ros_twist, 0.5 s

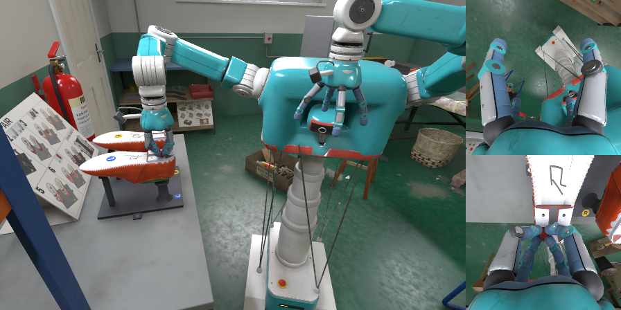R 350 -479 193, 0 0 -100, -93 36 0, 11, tips 0 -12 123, 12 0 123, 0 12 123, -12 0 123. L 351 -56 326, 0 0 -100, 0 -100 0, 126, tips 0 73 123, 73 0 123, 0 -73 123, -73 0 123. Base. Camera 911 -198 535, -85 -12 -51, -16 99 2

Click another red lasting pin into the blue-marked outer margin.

right_twist: {linear: {x: -0.116, y: -0.119, z: 0.054}, angular: {x: 0.00, y: 0.00, z: -0.06}}
right_gripper: {position: 0.013}
right_thumb: {thumb_x: 0.000, thumb_y: -0.003, thumb_z: 0.000}
right_index: {index_x: 0.003, index_y: 0.000, index_z: 0.001}
right_middle: {middle_x: 0.000, middle_y: 0.002, middle_z: 0.000}
right_ring: {ring_x: -0.002, ring_y: 0.000, ring_z: 0.000}
left_twist: {linear: {x: 0.000, y: 0.000, z: 0.000}, angular: {x: 0.00, y: 0.00, z: 0.00}}
left_gripper: {position: 0.126}
left_thumb: {thumb_x: 0.000, thumb_y: 0.000, thumb_z: 0.000}
left_index: {index_x: 0.000, index_y: 0.000, index_z: 0.000}
left_middle: {middle_x: 0.000, middle_y: 0.000, middle_z: 0.000}
left_ring: {ring_x: 0.000, ring_y: 0.000, ring_z: 0.000}
cmd_vel: {linear: {x: 0.000, y: 0.000}, angular: {z: 0.000}}
